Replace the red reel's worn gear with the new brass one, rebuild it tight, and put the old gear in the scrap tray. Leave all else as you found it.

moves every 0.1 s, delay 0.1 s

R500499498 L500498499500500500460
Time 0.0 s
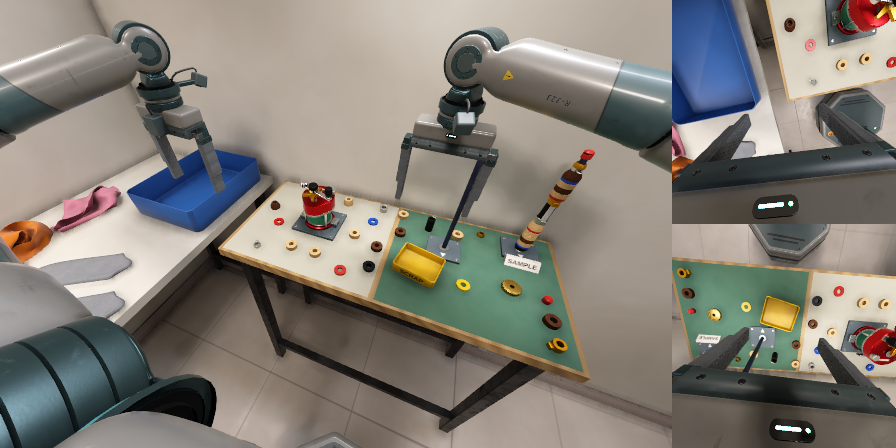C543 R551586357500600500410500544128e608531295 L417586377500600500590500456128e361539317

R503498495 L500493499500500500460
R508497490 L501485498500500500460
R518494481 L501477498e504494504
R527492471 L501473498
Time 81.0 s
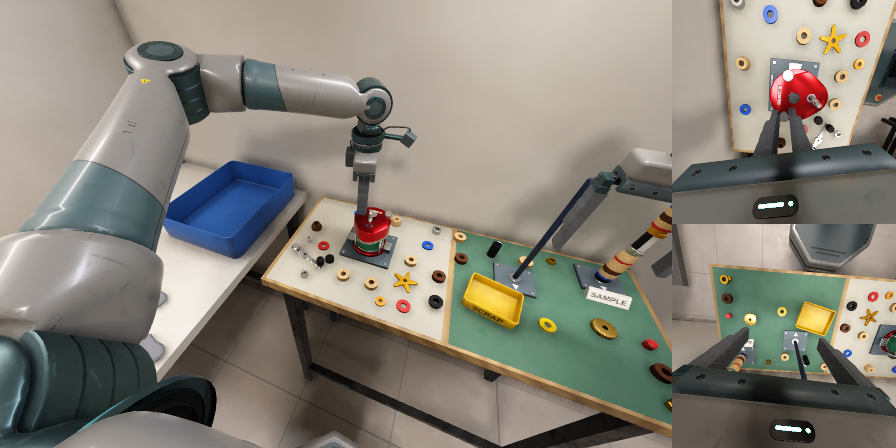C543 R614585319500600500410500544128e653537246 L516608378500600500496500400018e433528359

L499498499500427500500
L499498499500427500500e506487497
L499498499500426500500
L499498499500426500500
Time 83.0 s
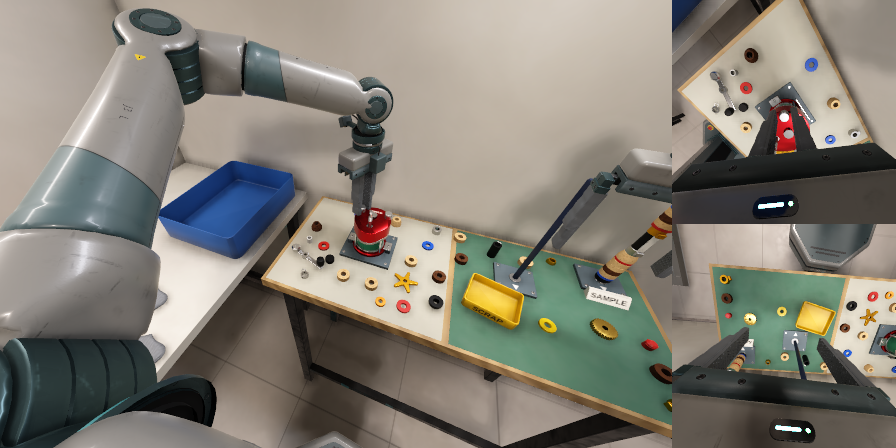C543 R614585319500600500410500544128e653537246 L516608378500600500581500558026e436520357

L500499499500574500500e498513504
L499499500500574500500
L499499499500574500500
L499500499500574500500e501513504
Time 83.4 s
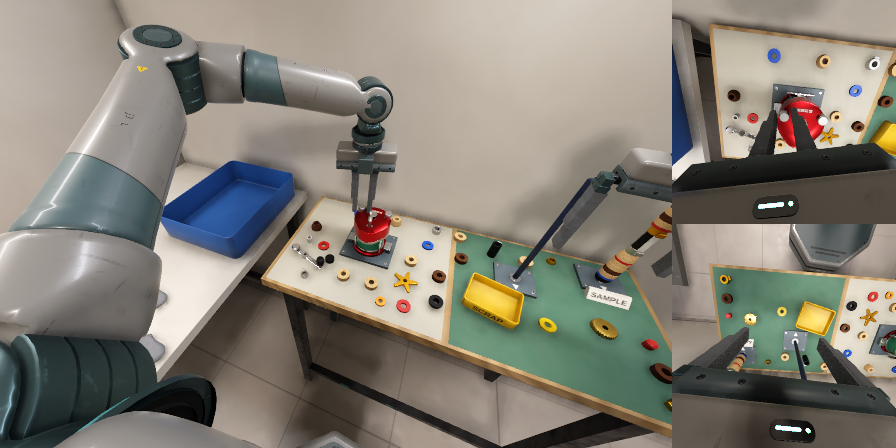C543 R614585319500600500410500544128e653537246 L516607378500600500597500477026e435524358

L500499499501574500500
L500499499500574500500e501511503
L499499499500574500500
L499499499500574500500e500509502
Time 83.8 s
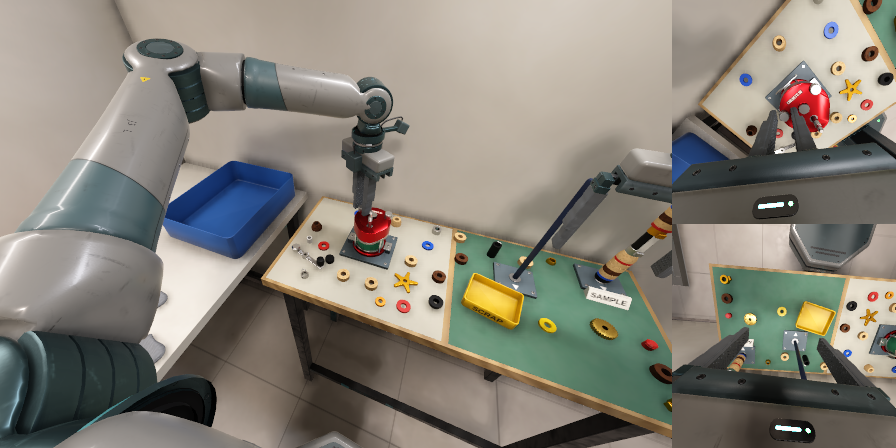C543 R614585319500600500410500544128e653537246 L516608378500600500546500411026e434528360

L499500499500573500500
L500499499501573500500
L500499499500574500500e501508502
L500499499500574500500
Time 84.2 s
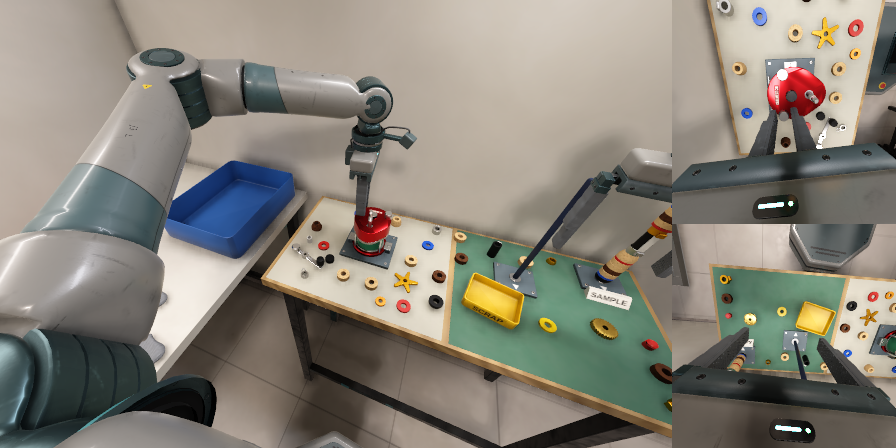C543 R614585319500600500410500544128e653537246 L516607378500600500464500407026e433531360

L499499500500574500500
L499499499500574500500e501510502
L499499499500574500500
L499500499500574500500e502508502
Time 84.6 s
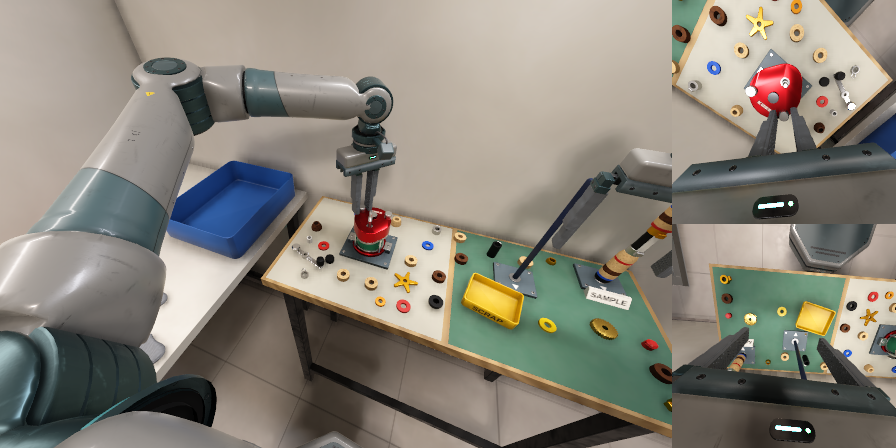C543 R614585319500600500410500544128e653537246 L516607378500600500406500466026e433534361

L500499499500574500500
L500499500500574499500e500505501
L500499499500574499500
L499499499500573500500e500515502
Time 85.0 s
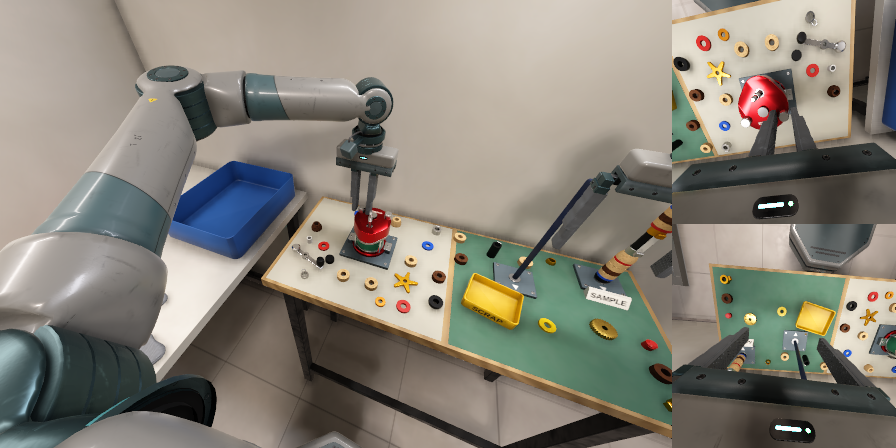C543 R614585319500600500410500544128e653537246 L516608378500600500413500549026e433536361

L499499499500559500500e501520503
L499500499500536500474
L499499500500500500500
L500499499500466500500
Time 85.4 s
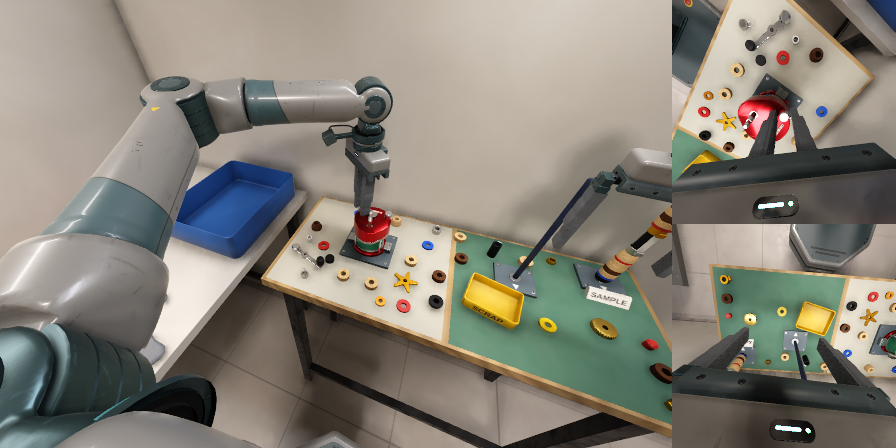C543 R614585319500600500410500544128e653537246 L516607378500600500466500594024e432541362

L500499499500441500500
L500499499501430500500e503496500
L499499500501427500500
L499499500500426500500e501492499
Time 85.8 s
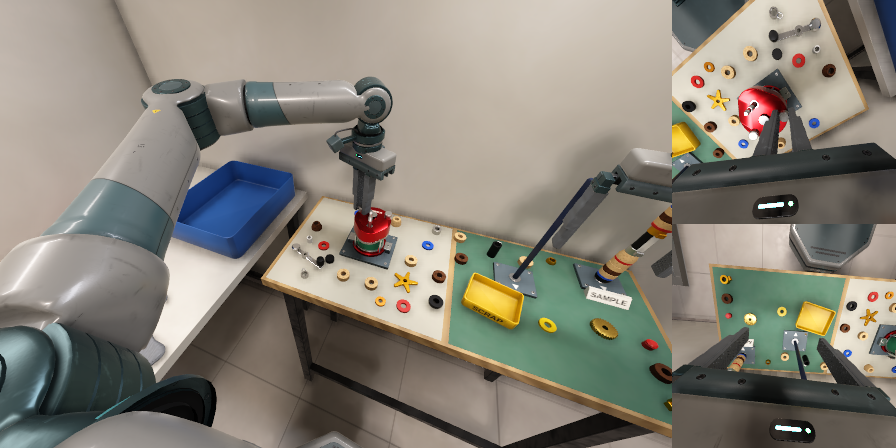C543 R614585319500600500410500544128e653537246 L516607378500600500425500566018e432541362

L499499500500426500500
L499499500500426500500
L499499500500426500500e504495500
L499499500500426500500
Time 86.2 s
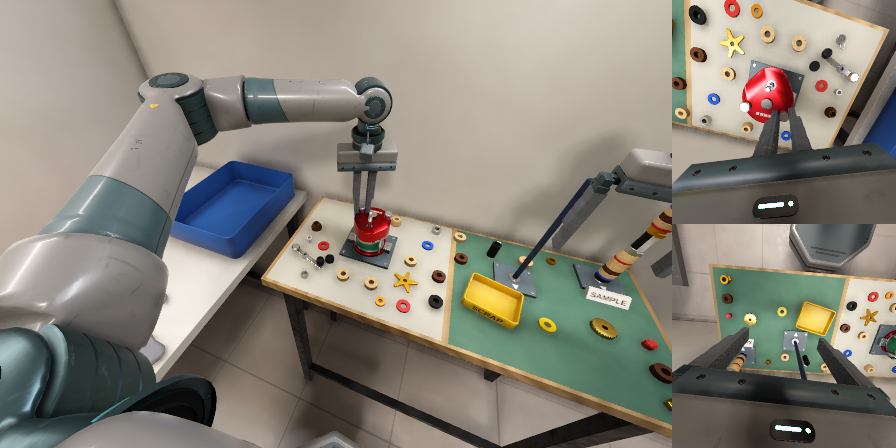C543 R614585319500600500410500544128e653537246 L516607378500600500401500486018e432539362

L499499500500426500500e503492499
L499499500500426500500
L499499500500426500500
L499499500500426500500e503492499
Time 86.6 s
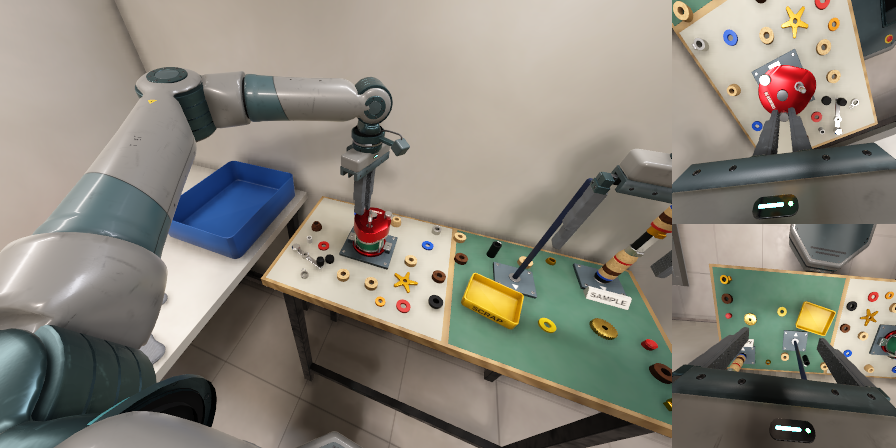C543 R614585319500600500410500544128e653537246 L516607378500600500445500416018e432536361

L498499499500426500500
L498499499500426500500
L498499499500426500500e503493499
L498499499500426500500
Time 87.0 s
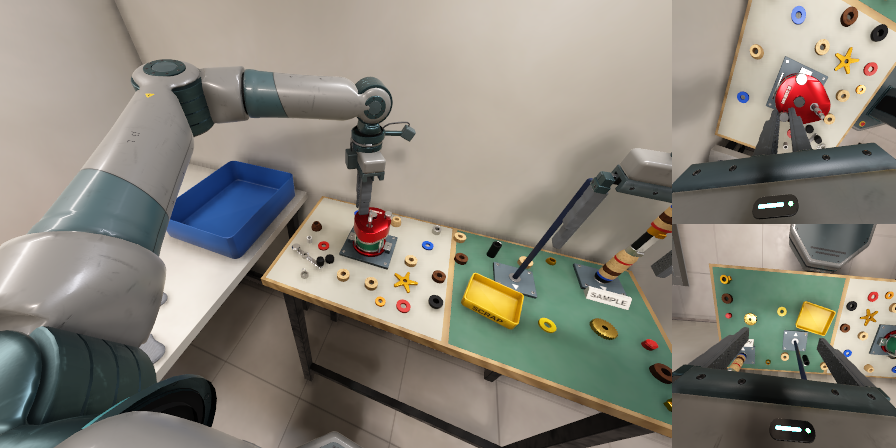C543 R614585319500600500410500544128e653537246 L516607378500600500528500404018e432534361

L499499499499426500500
L499499499499426500500e505492499
L499499499499426500500
L499499499500426500500
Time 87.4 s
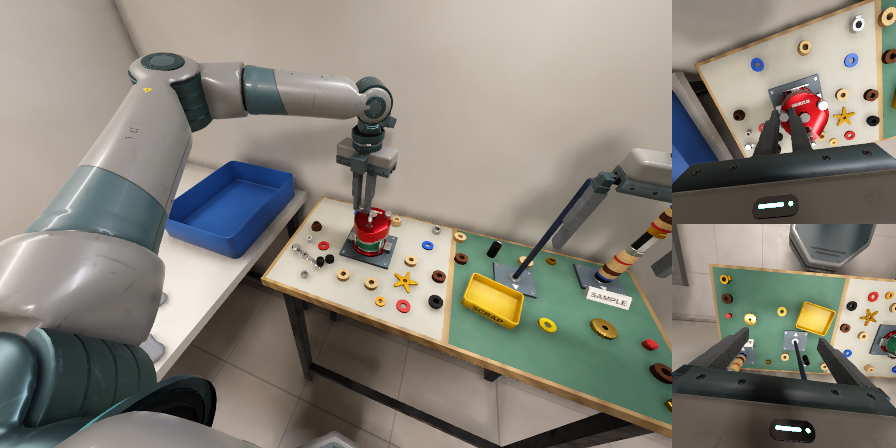C543 R614585319500600500410500544128e653537246 L516607378500600500591500458018e433531360

L499499499500426500500e503491498
L499499499500426500500
L499499499500426500500
L499499499500437500500e504491498
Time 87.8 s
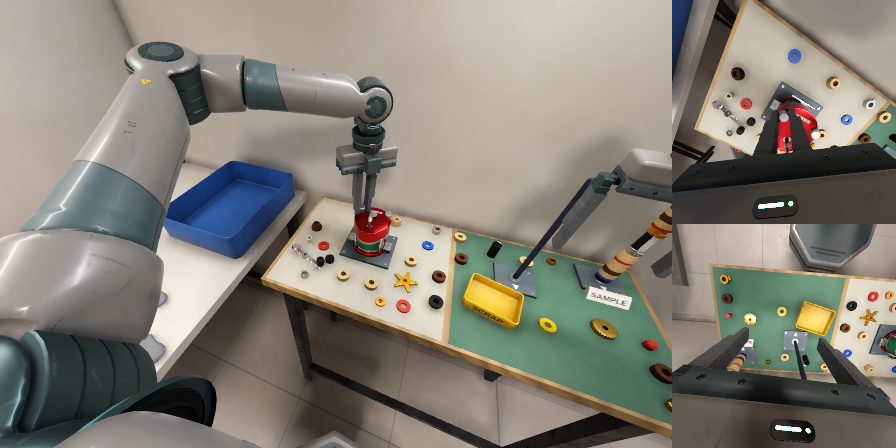C543 R614585319500600500410500544128e653537246 L516607378500600500591500541018e434528360

L499499499500460500500
L499499499500481500500
hold
L499499499500499500500
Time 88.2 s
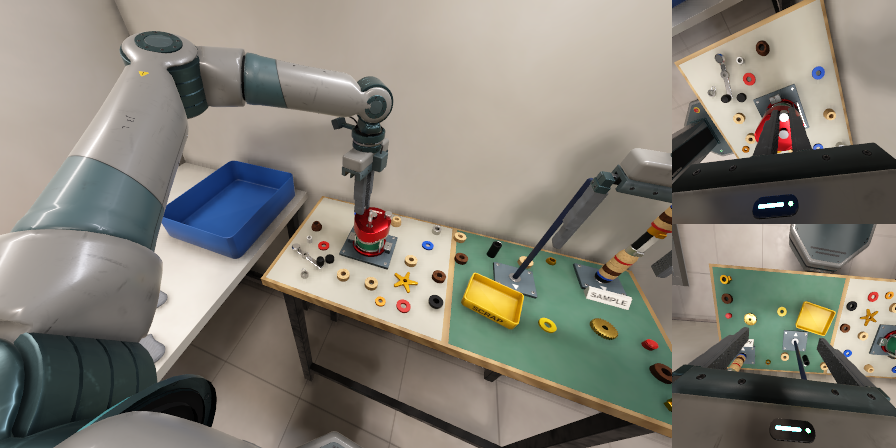C543 R614585319500600500410500544128e653537246 L516607378500600500555500583018e434525359

hold
L499499499500503500510
L499499499500522500508
L499499499500545500500
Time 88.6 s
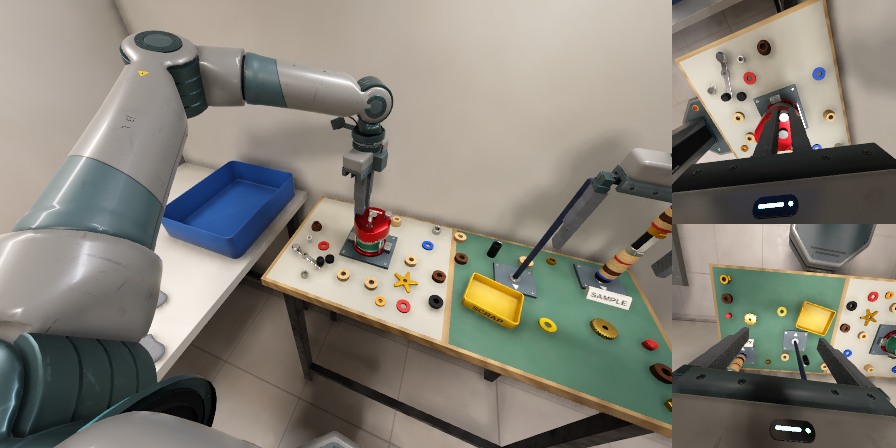C543 R614585319500600500410500544128e653537246 L516607378500600500555500584020e434525359

L500499499500563500500e500511503
L500499499500571500500
L500499499500573500500
L500499499500574500500e501512503
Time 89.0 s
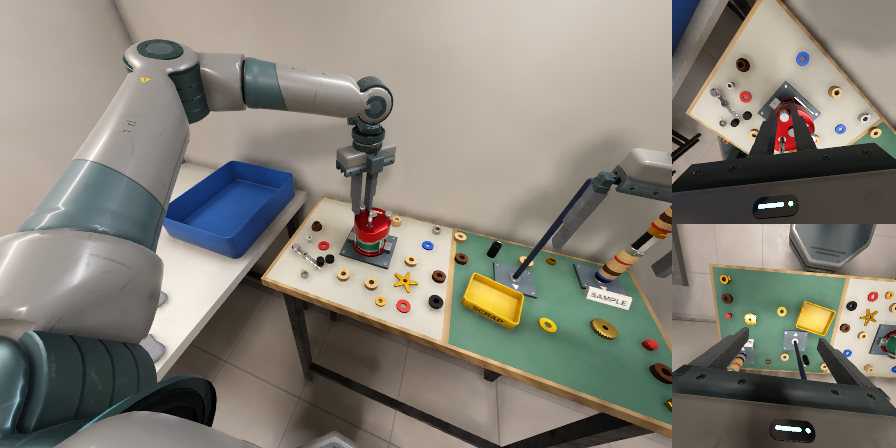C543 R614585319500600500410500544128e653537246 L516607378500600500592500538026e434528360

L499500499500574500500
L499499500500574500500e501508502
L499499499500574500500
L499499499500574500500
